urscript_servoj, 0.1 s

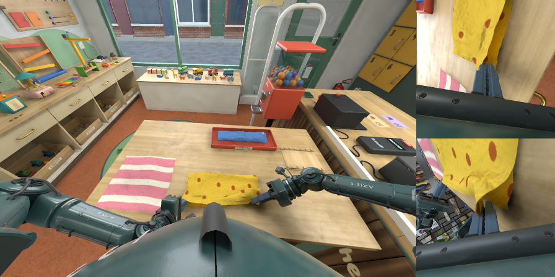R joints 57 64 -99 102 -45 43 -10, 331 -169 830, -14 79 -59, 7 -59 -80, 2. L joints 49 45 -112 133 -14 -78 16, 315 103 828, 68 -21 -71, -72 1 -69, 2. Torso joints 434. Base. Head 2 44. Camera 111 3 1366, 72 3 -69, 4 -100 0
servoj([0.9993, 1.1231, -1.7219, 1.7822, -0.7888, 0.7568, -0.1783]) # right
rq_move(251) # right
servoj([0.8535, 0.7789, -1.9573, 2.3294, -0.2404, -1.3643, 0.2714]) # left
rq_move(251) # left
set_torso([0.434])
set_base([0.000, 0.000, 0.0000])
set_head([0.0364, 0.7674])

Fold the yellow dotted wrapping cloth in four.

servoj([0.9945, 1.1352, -1.7193, 1.7846, -0.7854, 0.7622, -0.1892]) # right
rq_move(255) # right
servoj([0.8464, 0.7779, -1.9603, 2.3346, -0.2495, -1.3730, 0.2721]) # left
rq_move(247) # left
set_base([0.000, 0.000, 0.0001])
set_head([0.0347, 0.7678])
